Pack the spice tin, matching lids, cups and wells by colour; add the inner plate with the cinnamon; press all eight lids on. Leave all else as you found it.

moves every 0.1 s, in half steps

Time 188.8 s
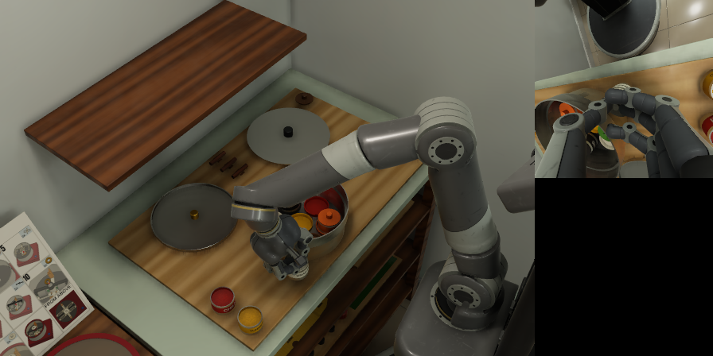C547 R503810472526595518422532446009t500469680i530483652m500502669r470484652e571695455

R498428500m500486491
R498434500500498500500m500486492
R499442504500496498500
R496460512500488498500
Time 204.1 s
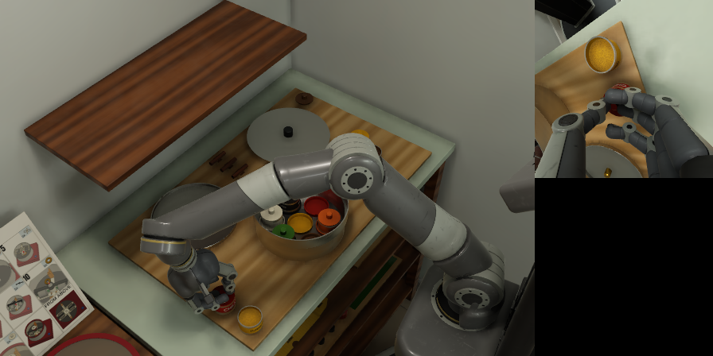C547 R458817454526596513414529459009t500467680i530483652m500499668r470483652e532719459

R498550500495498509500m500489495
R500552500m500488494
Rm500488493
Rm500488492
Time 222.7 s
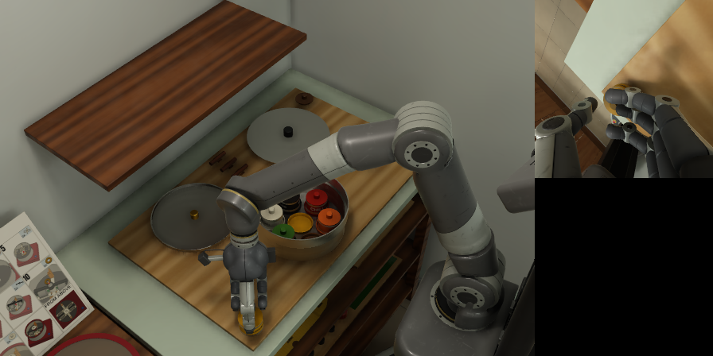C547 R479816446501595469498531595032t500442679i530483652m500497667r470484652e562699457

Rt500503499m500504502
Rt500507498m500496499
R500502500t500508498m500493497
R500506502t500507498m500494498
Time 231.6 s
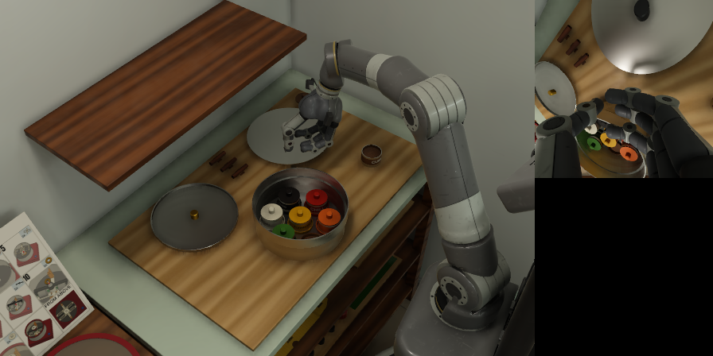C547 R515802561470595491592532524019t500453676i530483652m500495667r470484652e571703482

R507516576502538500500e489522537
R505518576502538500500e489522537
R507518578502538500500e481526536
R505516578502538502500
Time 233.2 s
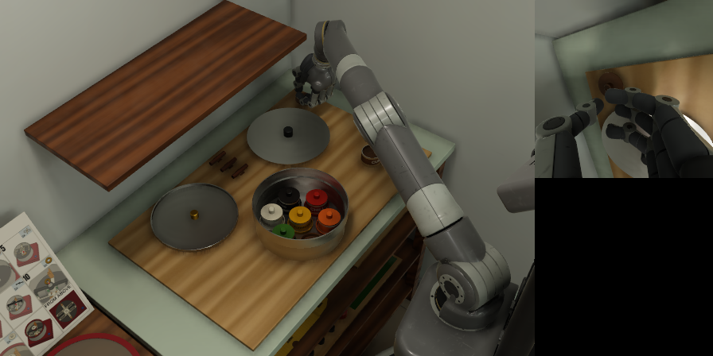C547 R521819632481595525556531423019t500453676i530483652m500495667r470484652e555745519

R501526533502514500500
R502526514502506500500
R499522504
R498518500
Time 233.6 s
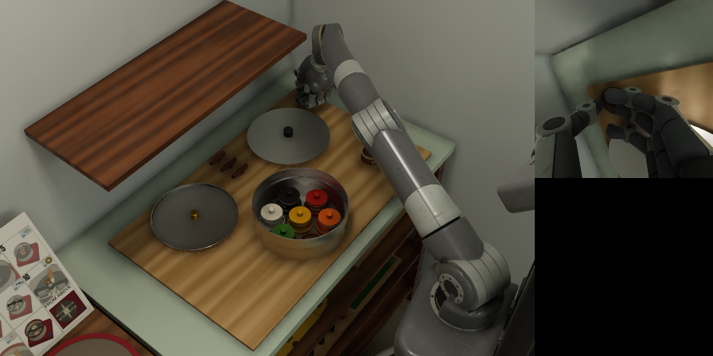C547 R521824637483595526551531420019t500453676i530483652m500495667r470484652e555751522

R500510500
hold
hold
hold
Rt500515501
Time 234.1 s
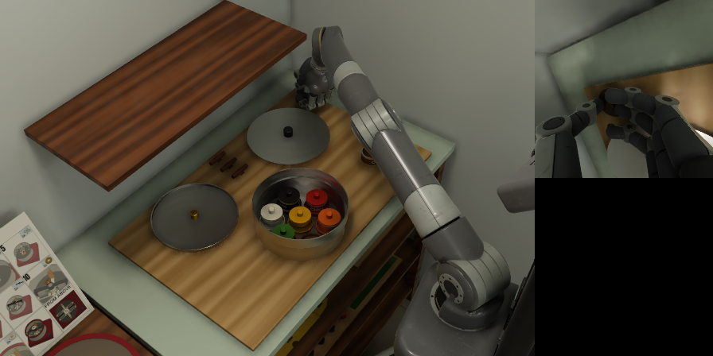C547 R521826637483595527551532420019t500453676i530483652m500495667r470484652e555751522

Rt500512503
Rt500512502
Rt500512502
Rt500513501
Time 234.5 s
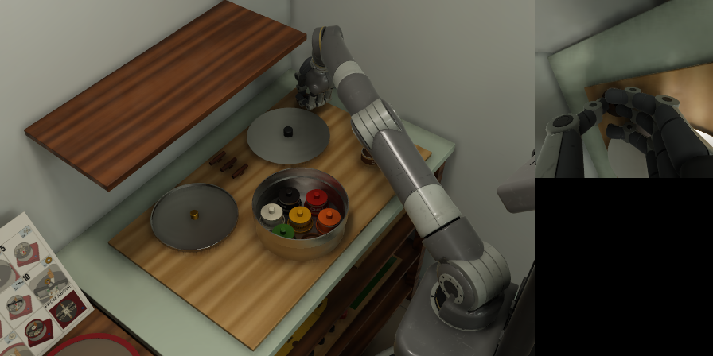C547 R521825637483595527551532420011t500463679i530483652m500497668r470484652e555751522

Rt500514501m500498499
Rt500515499m500495497
Rm500492495
Rm500489493
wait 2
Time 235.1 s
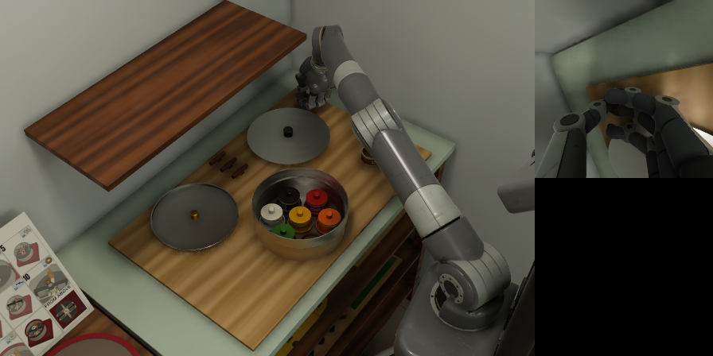C547 R521825637483595527551532420009t500468681i530483652m500500669r470484652e555751522

R503494496m500492496
R507480493498496500500m500490495
R519470483500486500500
R533468468500476500500m500489493
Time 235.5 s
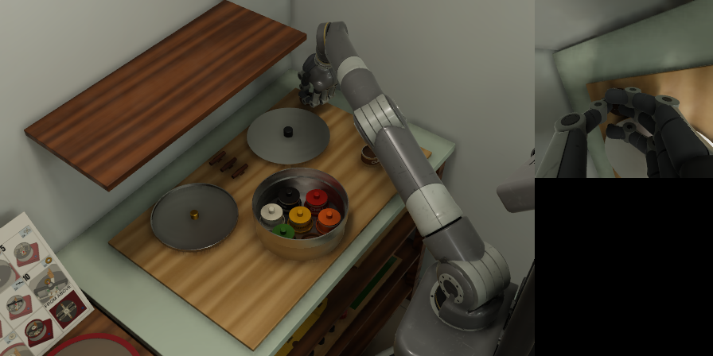C547 R523821635482595526555532423009t500469681i530483652m500502670r470484652e556747520

R539470457500470500500
R542478449498466500500
R540484445498464500500
R541484443498464500500
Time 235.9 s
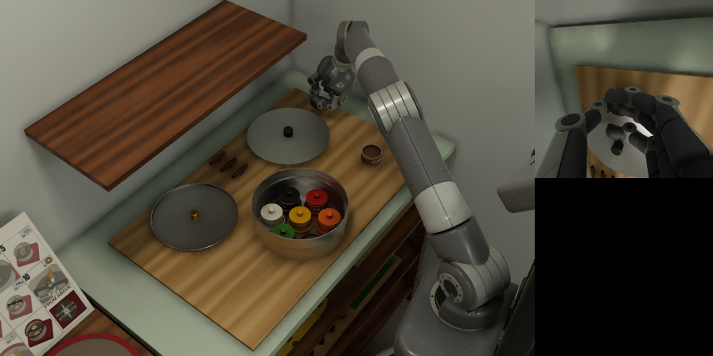C547 R532816624475595521572532439009t500469681i530483652m500502670r470484652e561732514

R541484443498464500500
R541486443498464500500
R541488443498464500500
R541488443498464500500
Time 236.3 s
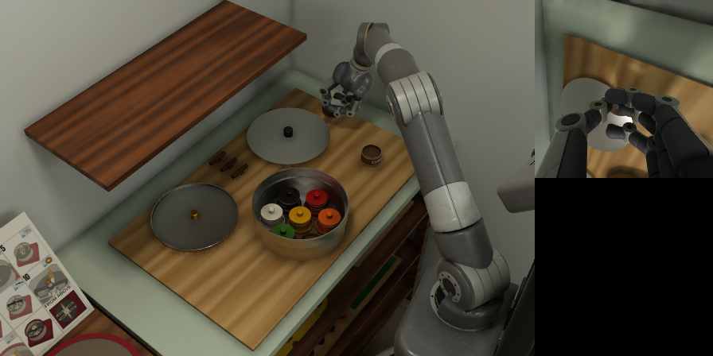C547 R542813610470595512588532465009t500469681i530483652m500502670r470484652e569721507

R541488443498464498500
R540488445500464498500
R540488445498466500500
R541488443498464500500
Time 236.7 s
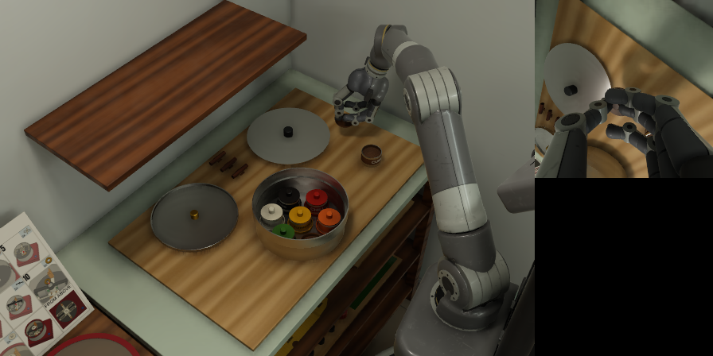C547 R550810598468595505594532486009t500469681i530483652m500502670r470484652e577713501

R540488445498464500500
R541488443498464500500
R540490445498464500500
R540490445498466500500
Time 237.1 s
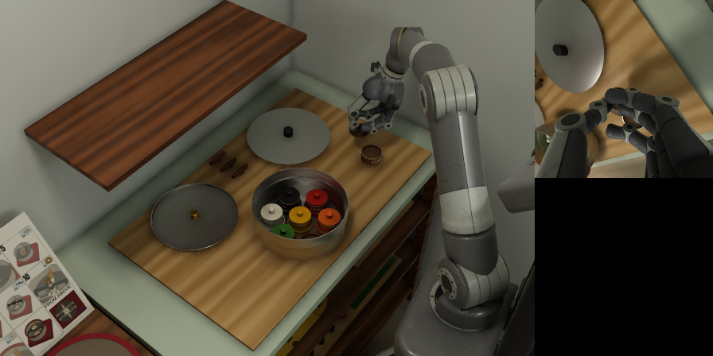C547 R559808584468595495593532516009t500469681i530483652m500502670r470484652e583707496

R538490447498466498500
R535494453498468498500
R525502465498478500500
R515510478498486500500
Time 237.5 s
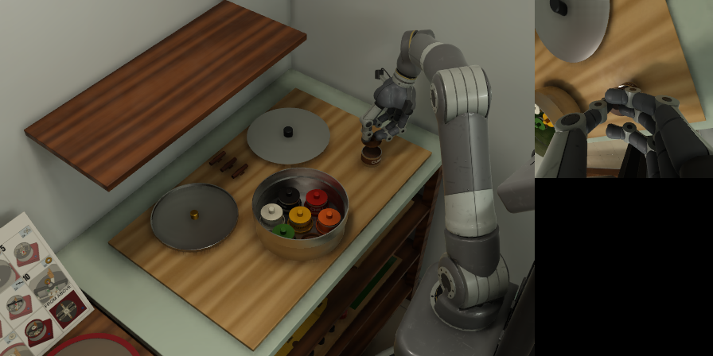C547 R566807575470595489588532535009t500469681i530483652m500502670r470484652e587704491

R508516489
R502518498
R500514500
R500506500
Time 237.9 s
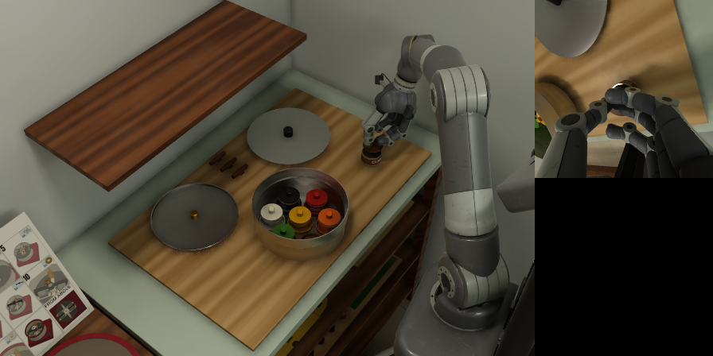C547 R567810574471595488588532536009t500469681i530483652m500502670r470484652e587704492

hold
hold
R499508504m500489495
R499516504m500487493
R499522504m500486492
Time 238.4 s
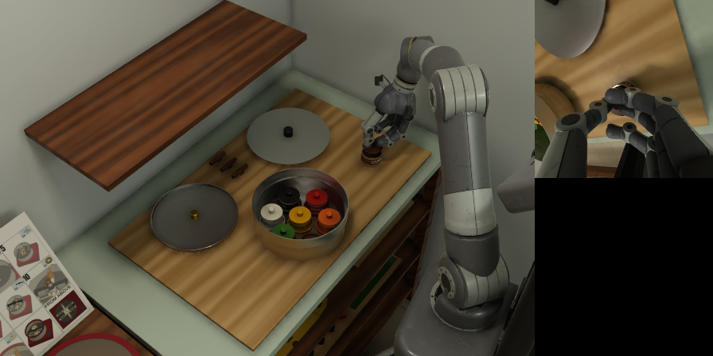C547 R567812574471595488588532536009t500470681i530483652m500502670r470484652e587705493

R500522500m500485491
R500524500500500498500
R502522500503500496500
R502522500503500494500
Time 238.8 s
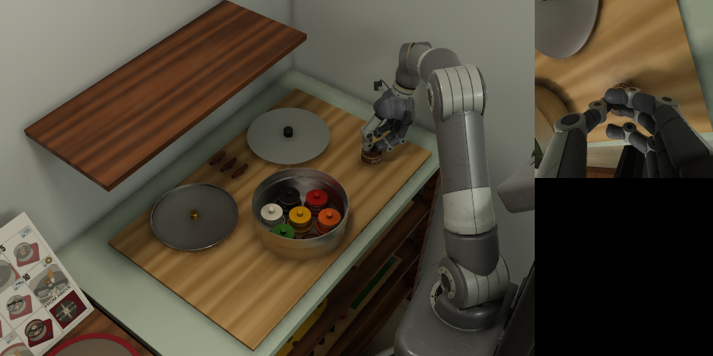C547 R567816574472595488588531536009t500468681i530483652m500500669r470484652e586706494

R502530500503500492500e499504506
R502538500501500492500m500493497
R502546500501500490500m500491496
R500546500m500490495
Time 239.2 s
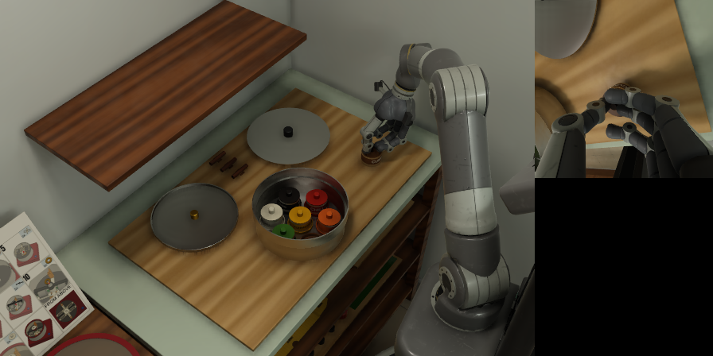C547 R567817575472595489588530537009t500465680i530483652m500498668r470484652e587706495

R500546500502500488500m500488494
hold
Rm500488493
R496542497
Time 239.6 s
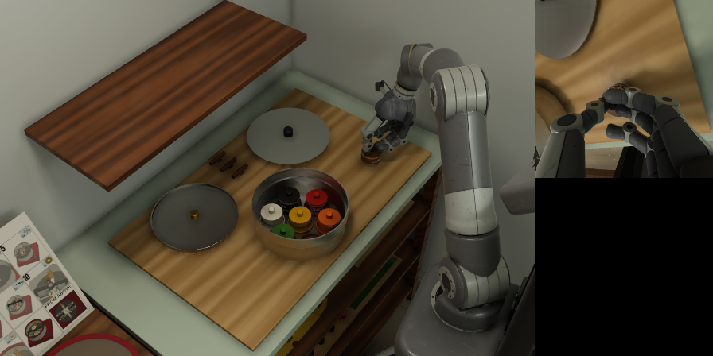C547 R568817575471595489588531537009t500464680i530483652m500496668r470484652e587706495

R496530497501500490500
R496516497499500494500
R494500497499500496500m500500499
R493484495500500498500
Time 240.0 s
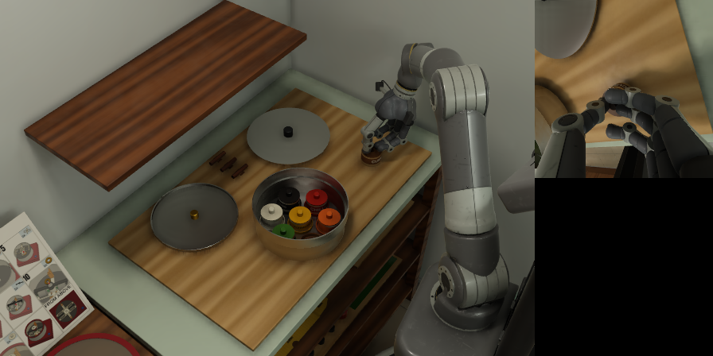C547 R567817575470595488588532536009t500466681i530483652m500498669r470484652e587707495

R490468488500498498500m500497497
R487454480500496498500m500491493
R476448458500492498500m500485491
R463446436500490500500m500486491
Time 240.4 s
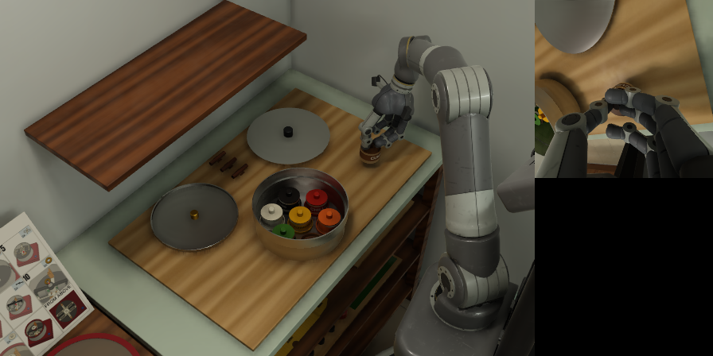C547 R564808569471595487586532539009t500470681i530483652m500503669r470484652e587702488

R454448427500488500500
R452450424500486500500
R455452423498486500500
R453454420498486500500
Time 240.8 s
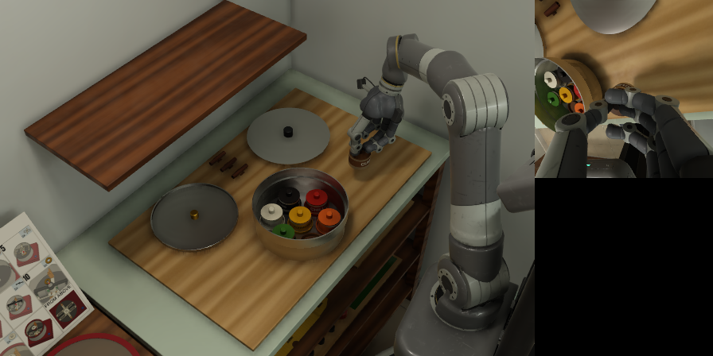C547 R553797552472595485582532547009t500470681i530483652m500502669r470484652e589696472

R449460420498486500500
R447466420498486500500
R447476418498486500500
R446484415498486500500
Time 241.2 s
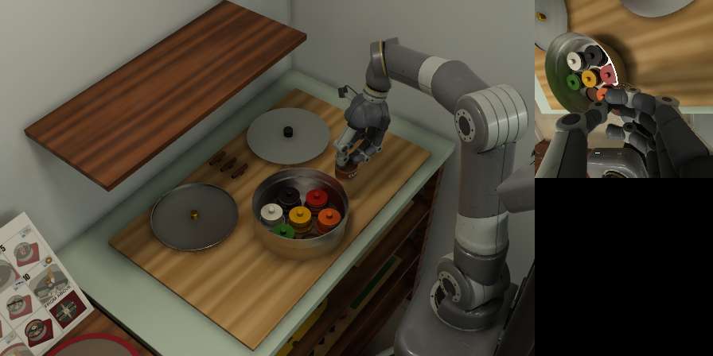C547 R542789534475595482577531556009t500470681i530483652m500502669r470484652e592692459

R444492415498486502500
R444498415498486502500
R444500415500486500500
R443502417500486500500
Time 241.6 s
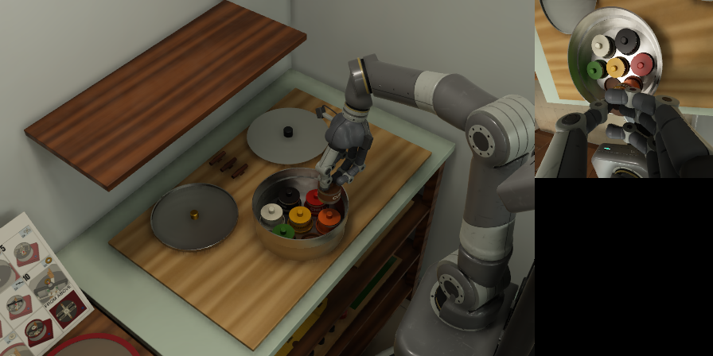C547 R529788515477595479571531564009t500470681i530483652m500502669r470484652e595691450

R448504426498488500500
R458506439498490502500
R474508460
R487508480500498502500
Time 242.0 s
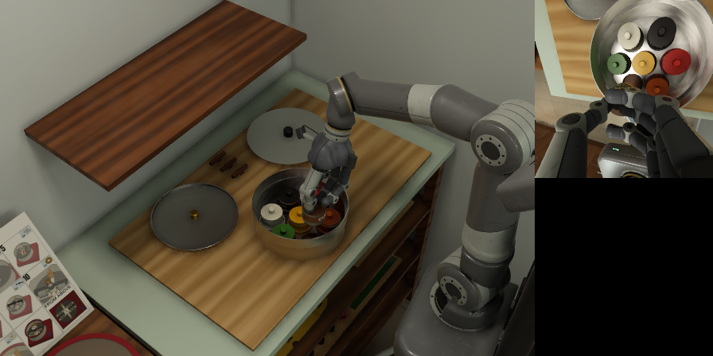C547 R520790501478595477566532569009t500470681i530483652m500502669r470484652e596691446

R497508495
hold
hold
R500500500
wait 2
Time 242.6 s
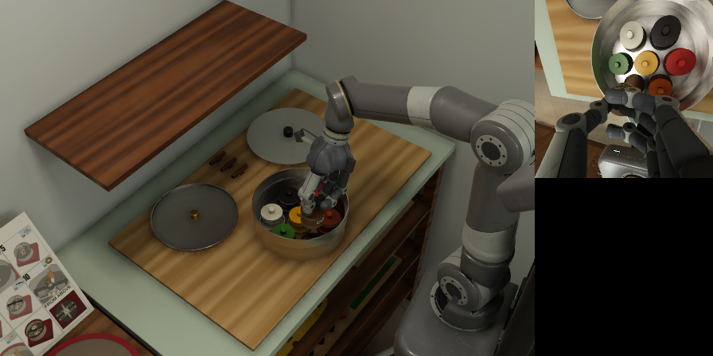C547 R520791501478595477565532569009t500470681i530483652m500502669r470484652e596691447

R502512498
R502528498
R500548500
R500562500
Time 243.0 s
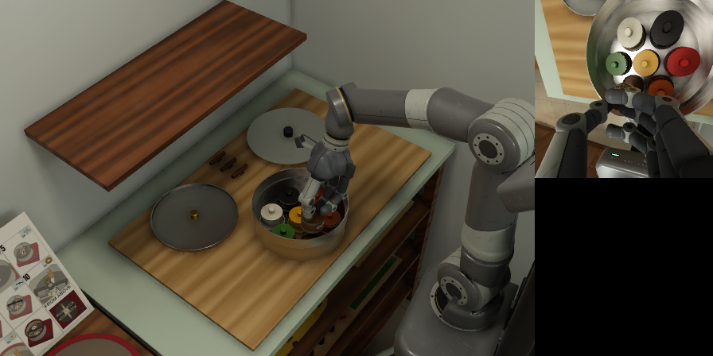C547 R520797500478595477565532569009t500470681i530483652m500502669r470484652e594691448

R500568500
R502564500
R502552500
R500536500
